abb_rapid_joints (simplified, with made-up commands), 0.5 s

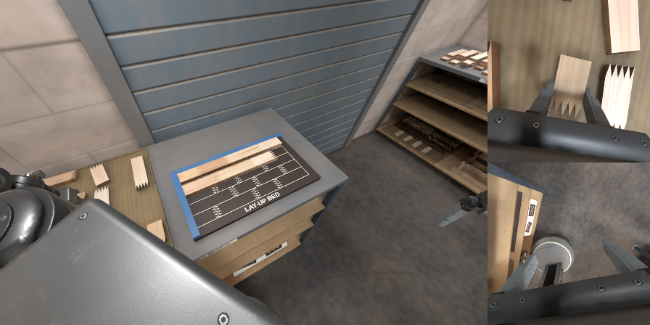R joints 119 42 -122 108 -72 17 152, 506 -330 231, 0 0 -100, 0 -100 0, 110. L joints 97 128 -122 104 -47 -18 -70, 126 728 30, 22 26 -94, 76 -65 0, 47. Torso joints 804. Base. Head 29 49. Camera 119 38 647, 58 32 -75, 48 -88 0
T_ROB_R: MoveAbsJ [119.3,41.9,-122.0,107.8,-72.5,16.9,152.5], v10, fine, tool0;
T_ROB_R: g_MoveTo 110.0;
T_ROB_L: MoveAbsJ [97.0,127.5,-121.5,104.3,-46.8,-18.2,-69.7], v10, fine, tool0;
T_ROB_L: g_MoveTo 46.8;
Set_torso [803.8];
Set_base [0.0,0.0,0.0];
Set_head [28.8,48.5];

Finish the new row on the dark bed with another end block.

T_ROB_R: MoveAbsJ [119.2,41.8,-122.0,107.8,-72.4,16.8,152.6], v10, fine, tool0;
T_ROB_L: MoveAbsJ [92.8,128.7,-111.9,107.9,-53.4,-16.4,-66.3], v100, fine, tool0;
T_ROB_L: g_MoveTo 32.8;
Set_torso [805.3];
